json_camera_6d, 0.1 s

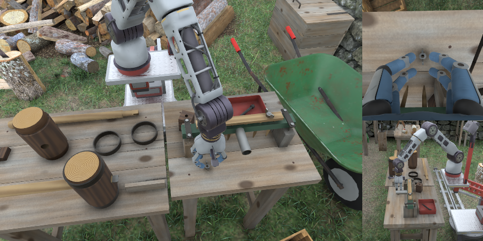R 92 136 777, 3 63 78, -99 11 -5, 25, tips 18 -21 147, 18 21 147, -18 21 147, -18 -21 147. Base. Camera 739, -3 -63 -78
{"arm": {"position": [0.092, 0.136, 0.777], "rotation": [0.119, 0.770, -0.626, -0.993, 0.111, -0.052], "gripper": 0.025, "thumb": [0.018, -0.021, 0.147], "index": [0.018, 0.021, 0.147], "middle": [-0.018, 0.021, 0.147], "ring": [-0.018, -0.021, 0.147]}, "base": [0.000, 0.000, 0.000]}

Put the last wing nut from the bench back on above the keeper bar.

{"arm": {"position": [0.093, 0.154, 0.788], "rotation": [0.124, 0.769, -0.627, -0.992, 0.114, -0.057], "gripper": 0.017, "thumb": [0.018, -0.016, 0.147], "index": [0.018, 0.016, 0.147], "middle": [-0.018, 0.016, 0.147], "ring": [-0.018, -0.016, 0.147]}, "base": [0.000, 0.000, 0.000]}
